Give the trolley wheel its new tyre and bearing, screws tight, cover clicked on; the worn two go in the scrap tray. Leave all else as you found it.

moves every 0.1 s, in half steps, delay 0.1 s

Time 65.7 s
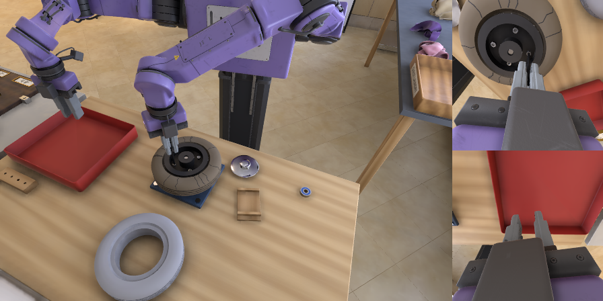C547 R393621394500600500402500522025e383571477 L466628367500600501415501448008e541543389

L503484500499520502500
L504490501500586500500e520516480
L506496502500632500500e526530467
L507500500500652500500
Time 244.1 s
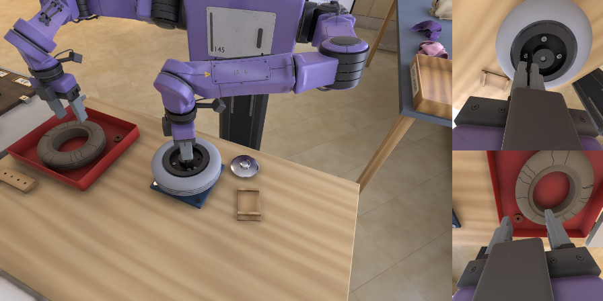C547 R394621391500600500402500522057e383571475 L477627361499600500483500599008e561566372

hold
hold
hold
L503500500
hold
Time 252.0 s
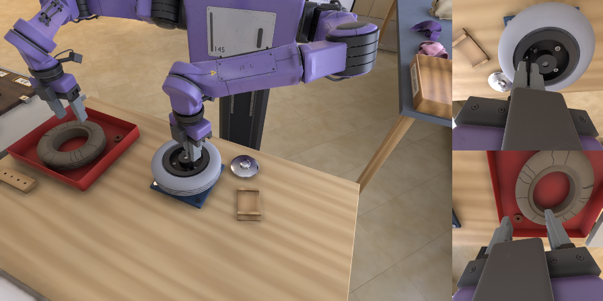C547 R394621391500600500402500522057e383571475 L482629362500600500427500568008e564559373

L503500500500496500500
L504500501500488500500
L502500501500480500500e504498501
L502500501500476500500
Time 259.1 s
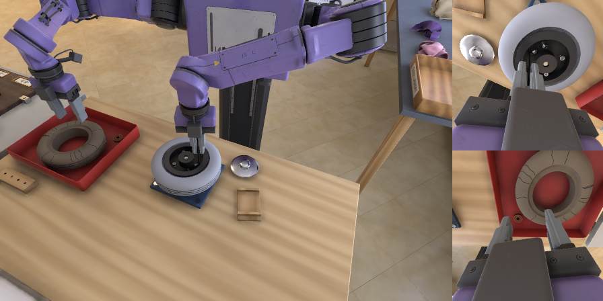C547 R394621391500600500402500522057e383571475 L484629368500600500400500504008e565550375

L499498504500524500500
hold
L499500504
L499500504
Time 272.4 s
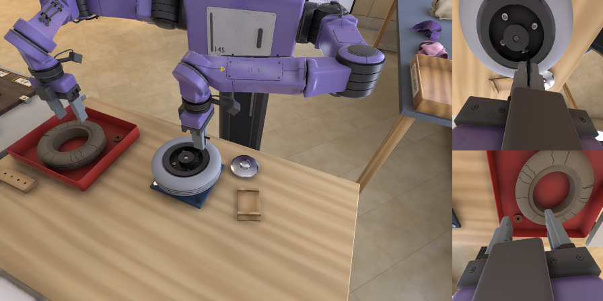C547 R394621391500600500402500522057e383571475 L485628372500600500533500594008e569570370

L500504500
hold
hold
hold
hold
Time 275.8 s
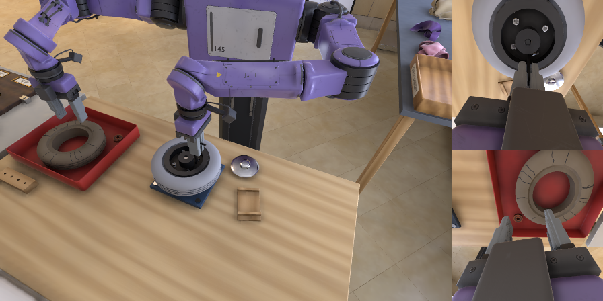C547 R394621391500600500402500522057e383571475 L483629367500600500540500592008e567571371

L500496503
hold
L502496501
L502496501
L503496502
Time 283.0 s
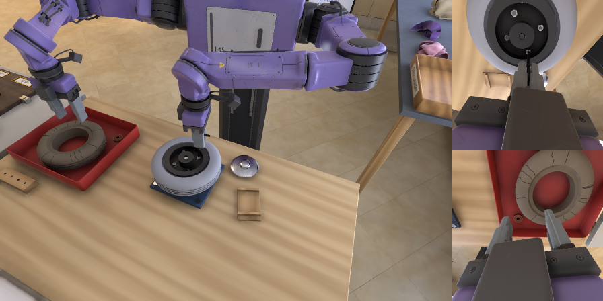C547 R394621391500600500402500522057e383571475 L485627372500600500517500599008e569566371

L500502500
hold
L499500502
L500500503
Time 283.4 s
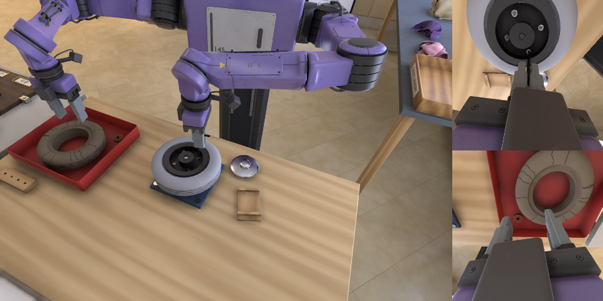C547 R394621391500600500402500522057e383571475 L485627371500600500517500599008e569566371

hold
L500500503
hold
L500498503
hold
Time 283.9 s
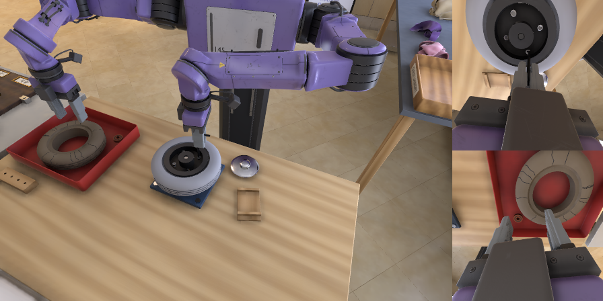C547 R394621391500600500402500522057e383571475 L485627372500600500517500599008e569566371

hold
L502500501
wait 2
L500492500e503504500
L500484500
L500478497500510500500
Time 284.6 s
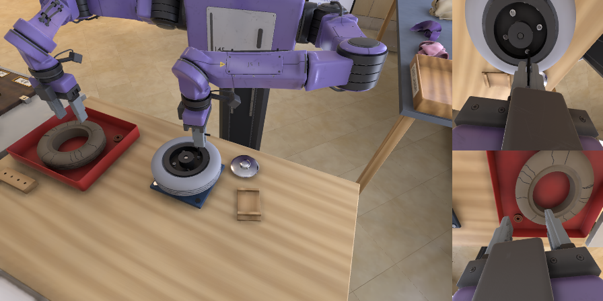C547 R394621391500600500402500522057e383571475 L485626372500600500517500599008e569566371

L500474493500522500500
L500476490500542500500
L496478485500560500500e501516498
L491486481500584500500e494530498
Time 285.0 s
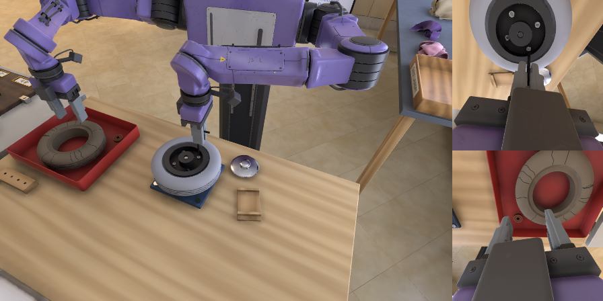C547 R394621391500600500402500522057e383571475 L485622371500600500530500595008e569565371

L487492476500606500500e484542498
L483498476500620500500e478550499
L481498474500626500500e479552502
L481500474499628502500e473550503
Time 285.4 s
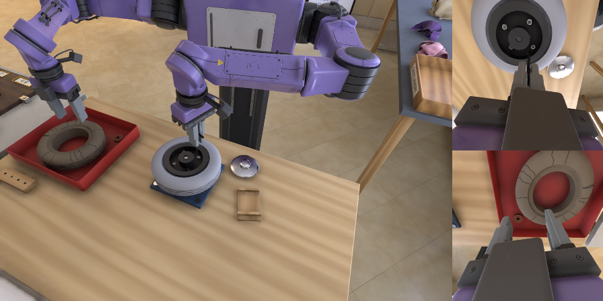C547 R394621391500600500402500522057e383571475 L483621368500600500577500564008e567571371

L481500474499628502500e477548505
L481500474499630502500e473550507
L481500474500630500500e469546509
L479504478500630500500e469548512
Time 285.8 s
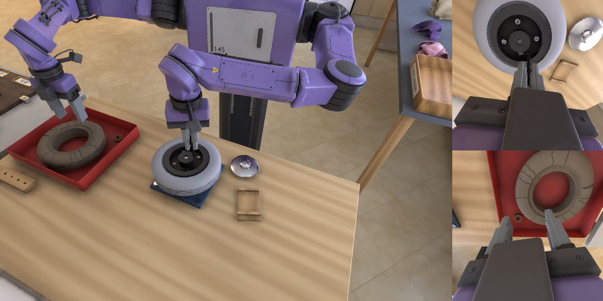C547 R394621391500600500402500522057e383571475 L480621364500600500600500500008e563579371

L477510481500630500500e467548516
L475516490499630502500e463552518
L474522496499622502500e463552520
L480518500499590502500
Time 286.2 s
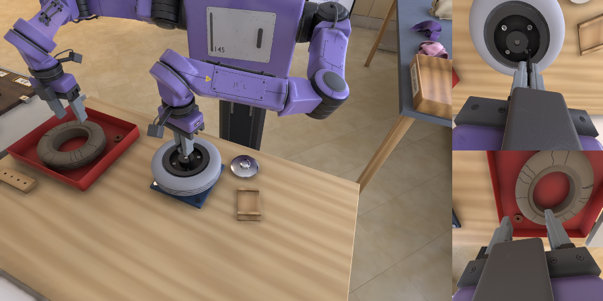C547 R394621391500600500402500522057e383571475 L477622361500600501576500435008e558586373

hold
hold
L500502500500508500500
hold
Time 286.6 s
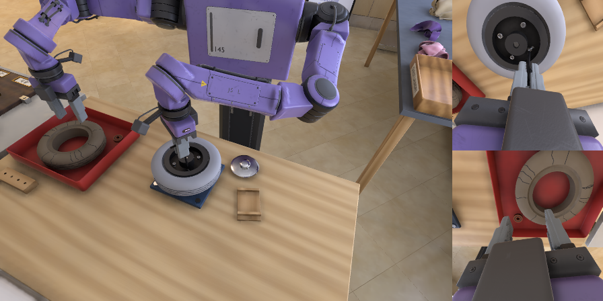C547 R393621391500600500402500522057e383571475 L475624361500600500553500415008e555591375

hold
hold
L499508502
L499514502
hold
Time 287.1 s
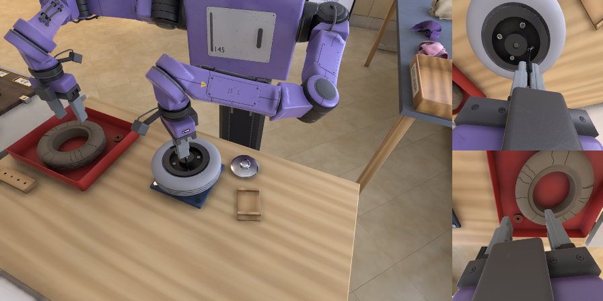C547 R394621391500600500402500522057e383571475 L474625361500600500552500415008e555591375

L500508500
hold
hold
hold
L500500500
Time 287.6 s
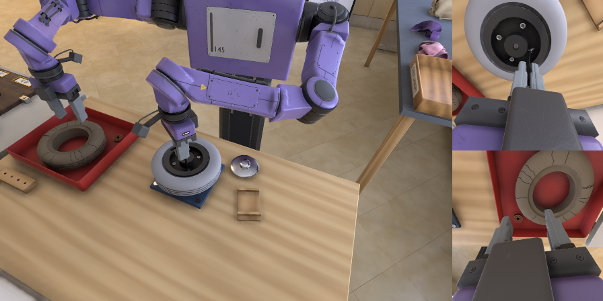C547 R394621391500600500402500522057e383571475 L474626361500600500552500415008e554592376

L500502500
L500504500
L500504500
L501504498
hold
L504500498
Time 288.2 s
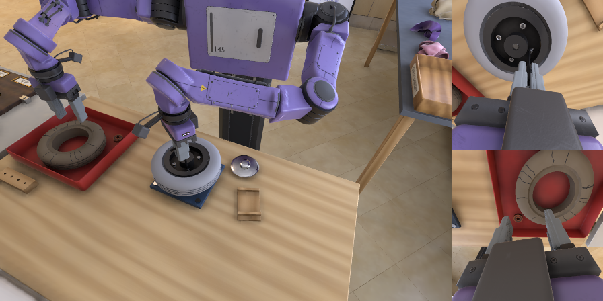C547 R394621391500600500402500522057e383571475 L474627361500600500552500415008e554593376

L504498498
L504498498
L504498498
L504498498
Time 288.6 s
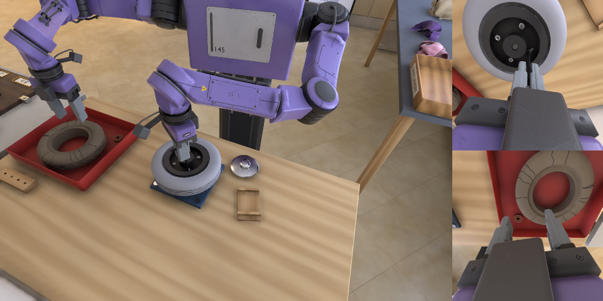C547 R394621391500600500402500522057e383571475 L475627360500600500552500415008e555593376

hold
hold
hold
hold
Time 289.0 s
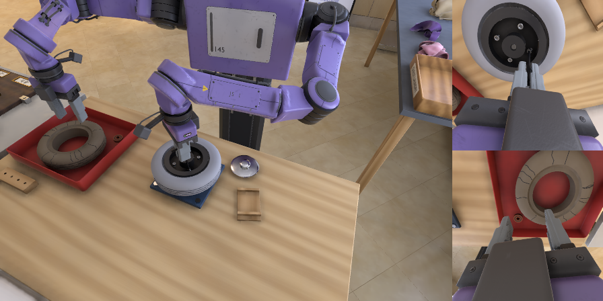C547 R394621391500600500402500522057e383571475 L475627360500600500552500415008e555593375

L503500500
L504498498
hold
L504498498
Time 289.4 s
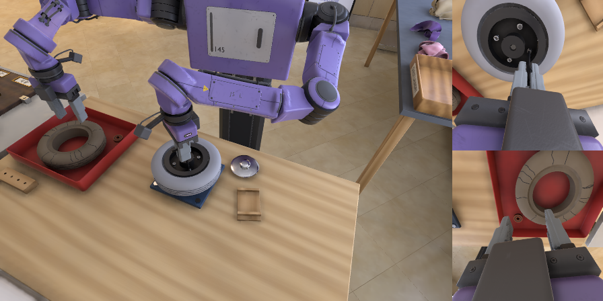C547 R394621391500600500402500522057e383571475 L476627360500600500552500415008e556593375

hold
L504500498
hold
hold
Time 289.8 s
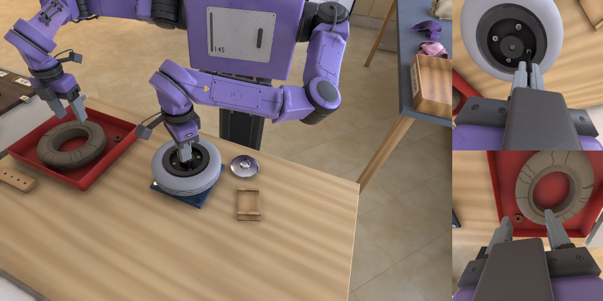C547 R394621391500600500402500522057e383571475 L476627360500600500552500415008e556592375

hold
hold
hold
L503498500
hold
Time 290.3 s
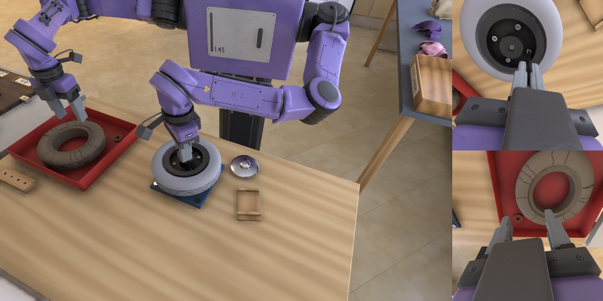C547 R394621391500600500402500522057e383571475 L476627360500600500552500415008e556593375

hold
hold
hold
L500496500
L500492503500492500500
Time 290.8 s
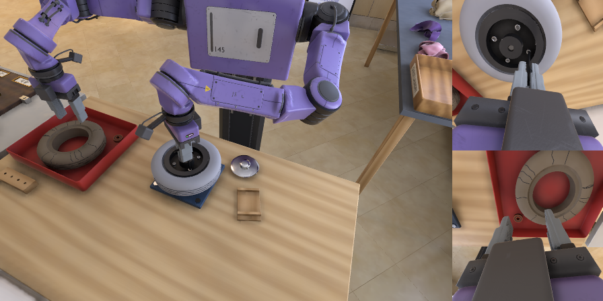C547 R394621391500600500402500522057e383571475 L476627360500600500552500415008e556592375

L503492500500452500500e503486495
L505494496500406500500e509476491
L507496493500370500500
L507498493500352500500e519456487
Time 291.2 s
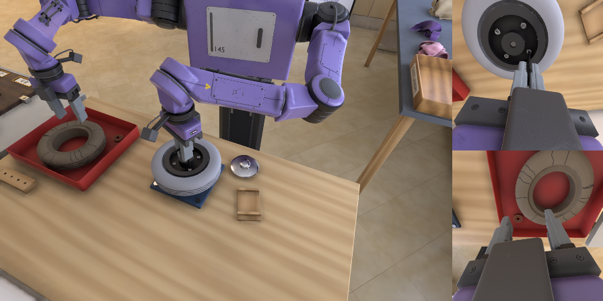C547 R394621391500600500402500522057e383571475 L477626359500600500575500434008e557591374

L509498494500346500500e517454487
L511500498500342500500e518454488
L513498499500342500500e520452490
L512498501502340501500e519452491
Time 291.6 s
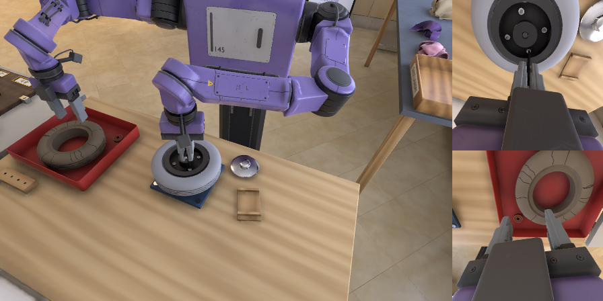C547 R394621391500600500402500522057e383571475 L478625359500600500599500511008e560584372

L510498503502340501500e515454493
Re500500500 L511500505502340501500e513450495
L509500509501342498500e511446498
L506500509501342498500e507446500
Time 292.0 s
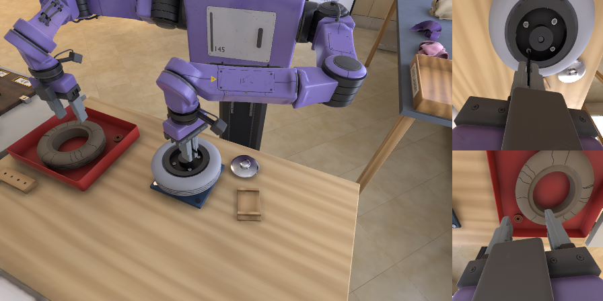C547 R394621391500600500402500522057e383571475 L480625359499600500556500583008e563576371

L505500511501342498500e503446502
L502498511500340500500e502448504
L500498510500340500500e498446506
L497498510500340500500e496444509
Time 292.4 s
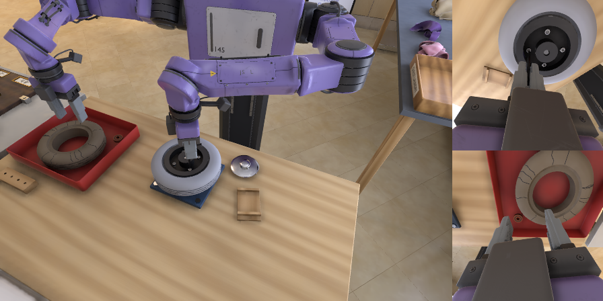C547 R393621391500600500402500522057e383571475 L480625361500600500474500597008e564568371

L496500509502342501500e492444511
L494500508500342500500e488446513
L491500506500342500500e483446517
L489498505500340500500e479446519
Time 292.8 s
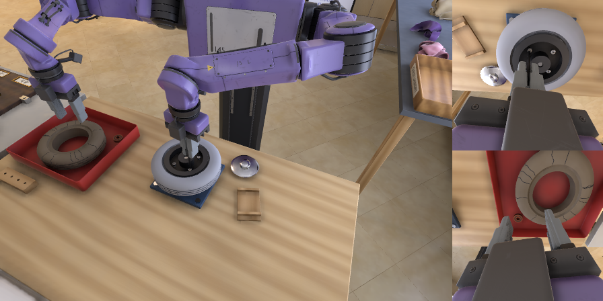C547 R394621391500600500402500522057e383571475 L480625362500600500410500543008e562559373

L489498502500340500500e476446523
L490498500500348500500e476450523
L494500498500388500500
hold
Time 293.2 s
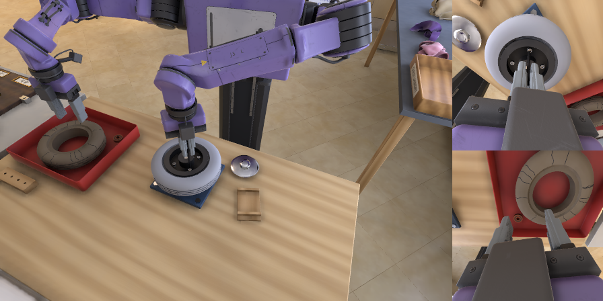C547 R394621391500600500402500522057e383571475 L478625363500600500408500461008e558551376

hold
hold
hold
hold
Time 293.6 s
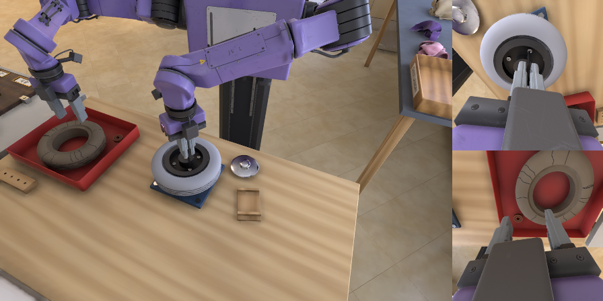C547 R394621391500600500402500522057e383571475 L478625362500600500417500444008e557548377

hold
L497500500
hold
L497502500
hold
L500502500
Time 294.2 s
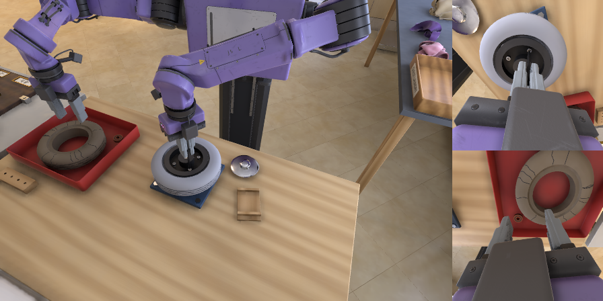C547 R394621391500600500402500522057e383571475 L477626363500600500417500445008e557548377

hold
hold
L500508500
L500512500
L500512500
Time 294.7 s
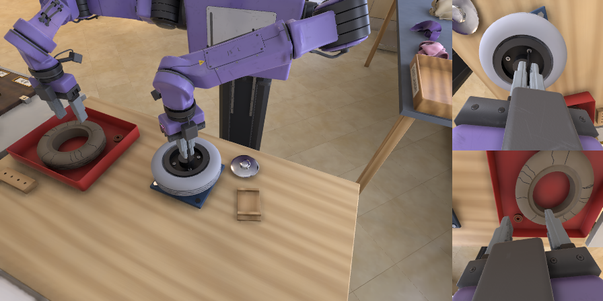C547 R394621391500600500402500522057e383571475 L477626363500600500417500445008e557548377

hold
hold
hold
L504500501499548502500e513518489
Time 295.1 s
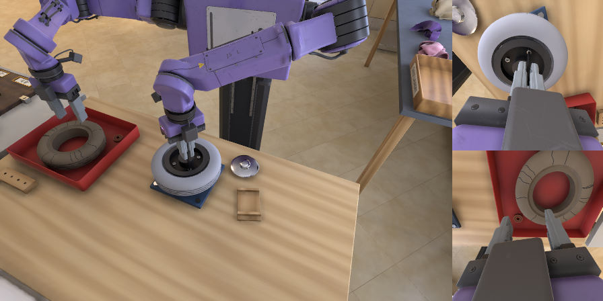C547 R394621391500600500402500522057e383571475 L477627362500600500417500445008e556549377

L509498501500598500500
L512498501500638500500e528546478
L514498498500654500500e528554478
L512500497500660500500e525560479
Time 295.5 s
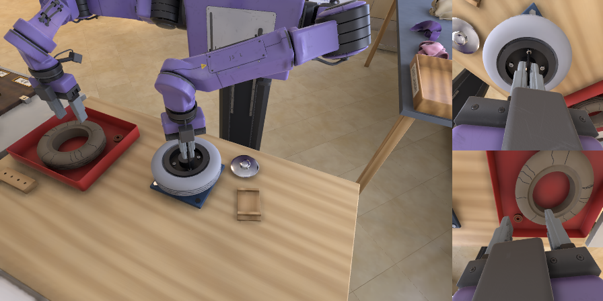C547 R393621391500600500402500522057e383571475 L478627363500600500402500481008e559552375

L510500493500662500500e524556483
L509500491500664500500e518556486
L507500490500664500500e515556489
L505500489500664500500e509556491
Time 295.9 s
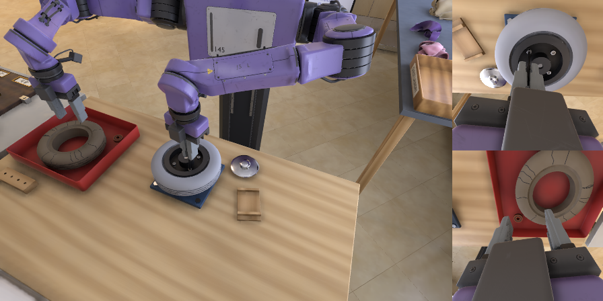C547 R394621391500600500402500522057e383571475 L480627362500600500423500563008e562561372

L504500488499664502500e507556493
L501500488499664502500e501552496
L498500489499664502500e497552498
L495502489498664499500e489554502
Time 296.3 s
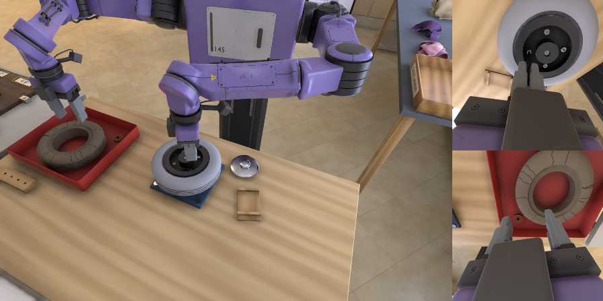C547 R394621391500600500402500522057e383571475 L480627360500600501501499600008e564570371

L491500491498664499500e489556505
L490500493498664499500e488552506
L491502496499664502500e485550507
L490502497499664502500e484548508
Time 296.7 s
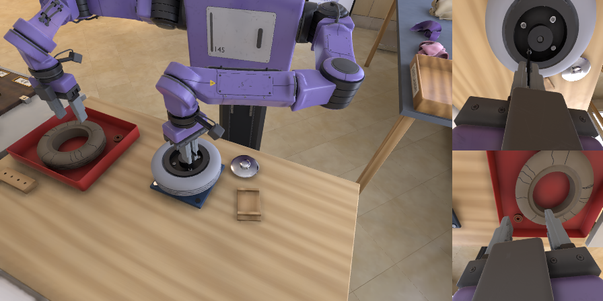C547 R393621391500600500402500522057e383571475 L479627359500600500578500562008e562579371

L490500500500664500500e485548511
L490500503500664500500e482544512
L489500505500664500500e481544513
L493500507500664500500e482544514
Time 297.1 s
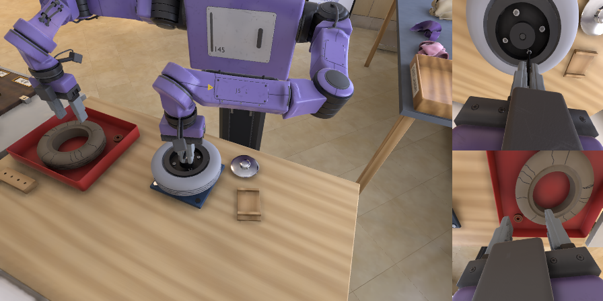C547 R394621391500600500402500522057e383571475 L478627358500600500598500478008e559586373

L494500508499664502500e484546516
L496500509499664502500e486546517
L497500510499656502500e490528510
L500494507500616500500e495508504
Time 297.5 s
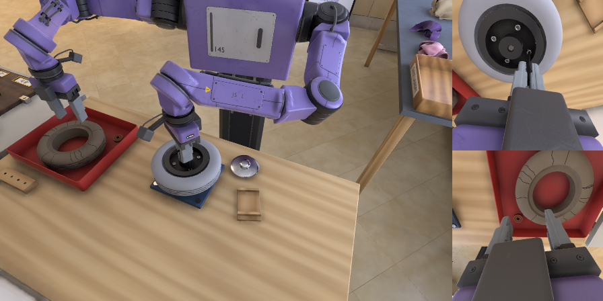C547 R394621391500600500402500522057e383571475 L476627360500600500544500410008e557593375

L500488503500560500500
L500486497500480500500
L501490496500412500500e508466489
L503496492500368500500e512458487
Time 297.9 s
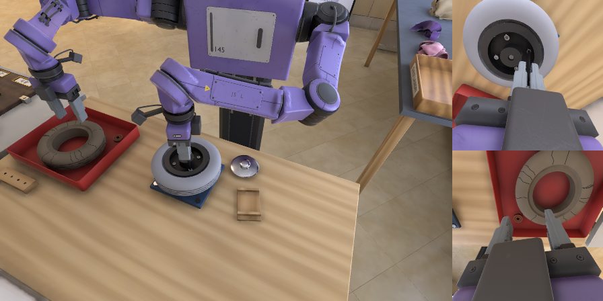C547 R394621391500600500402500522057e383571475 L476626360500600500502500400008e556593375

L504498491500346500500e517458487
L507498490500340500500e519452487
L509500491500338500500e518454488
L509500494500336500500e520450490
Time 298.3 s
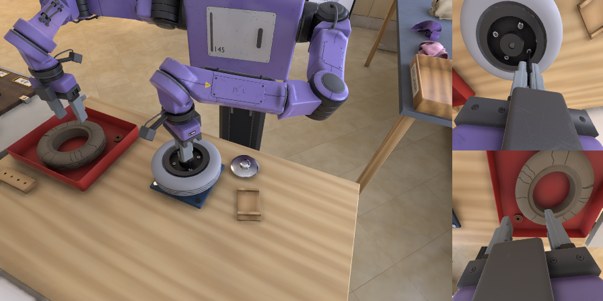C547 R394621391500600500402500522057e383571475 L477626359500600500570500429008e558586373

L511500495502336501500e517448490
L511498498502336501500e516448492
L512498501502336501500e515450493
L512500504501336498500e517452497
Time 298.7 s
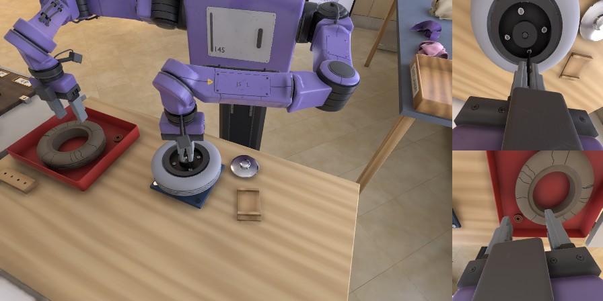C547 R394621391500600500402500522057e383571475 L478626358499600500600501510008e561578372

L511500505501336498500e508448499
L509500509501336498500e509444501
L507498510500336500500e510446503
L505498511500334500500e504446505
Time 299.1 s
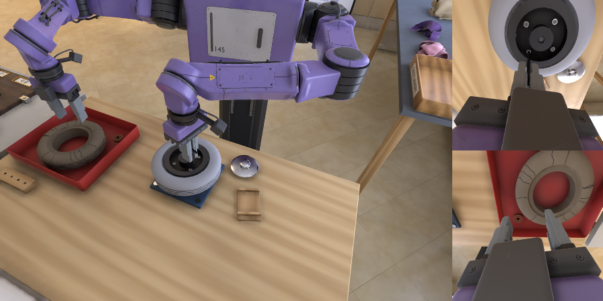C547 R394621391500600500402500522057e383571475 L480626359500600500555500584008e563570371

L502498511500336500500e497444508
L499500512502336501500e495440511
L497500510502336501500e491442513
L496500509502336501500e487444515
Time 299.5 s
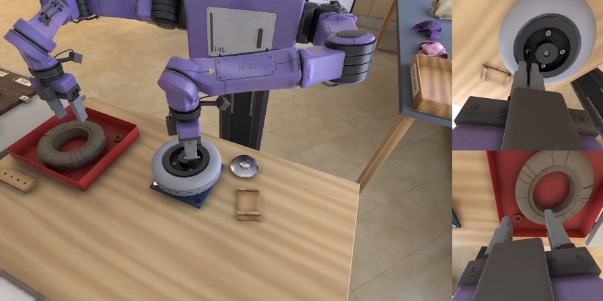C547 R394621391500600500402500522057e383571475 L480626361500600500469500595008e563562372

L493498510500336500500e482444519
L491498506500336500500e476444523
L489498505500336500500e473446525
L489500502500334500500e470446528
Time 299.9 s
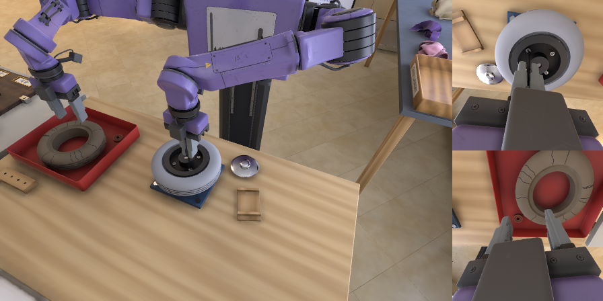C547 R394621391500600500402500522057e383571475 L479626362500600500407500536008e560553375

L488500499500342500500e469450529
L492500497500384500500
hold
hold
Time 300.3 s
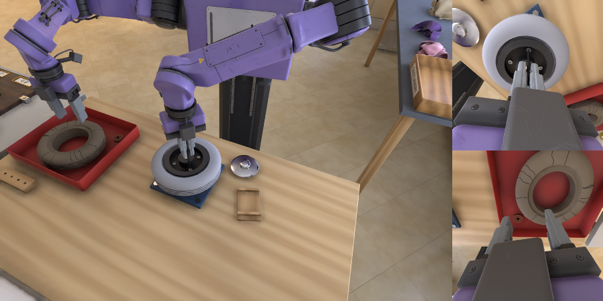C547 R394621391500600500402500522057e383571475 L477626363500600500411500455008e555545379

L500498500
hold
L500500500500498500500
hold
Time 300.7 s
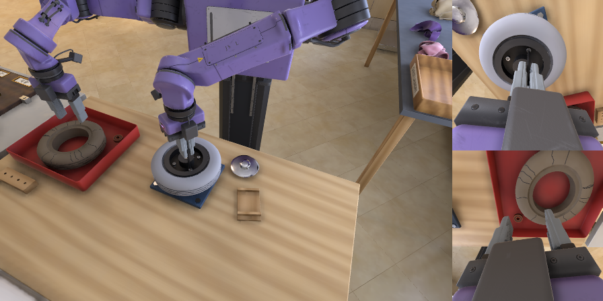C547 R394621391500600500402500522057e383571475 L477626362500600500417500444008e555544380

L500500500
hold
L502508501
L502516501
L502516501
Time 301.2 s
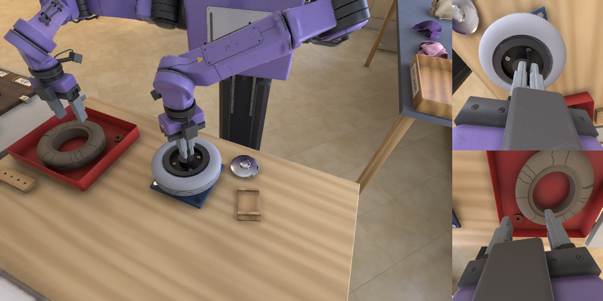C547 R394621391500600500402500522057e383571475 L477626362500600500417500444008e555544380

hold
hold
hold
hold
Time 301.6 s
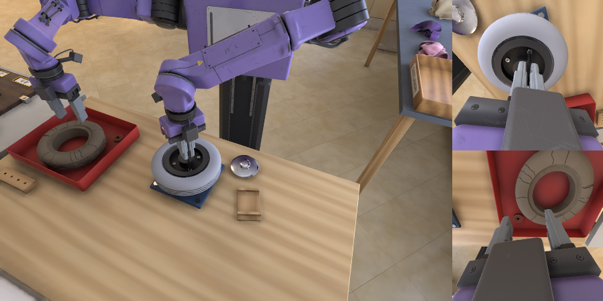C547 R394621391500600500402500522057e383571475 L477628363500600500417500444008e554544380

hold
L506500499500550500500e514518488
L508498499500600500500
L511498498500640500500e531546473
